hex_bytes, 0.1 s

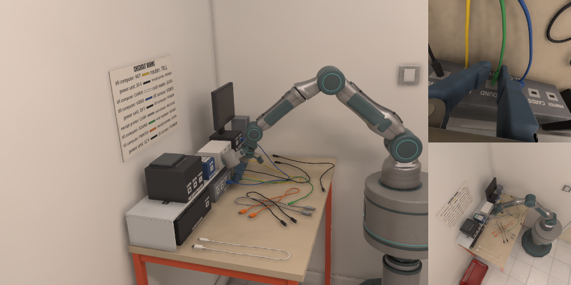R 41 740 1690, -37 92 9, -36 -6 -93, 18. Base. Camera 1594, -2 31 95, 100 8 0

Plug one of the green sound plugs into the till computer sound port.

800800800800800800FF2800800800
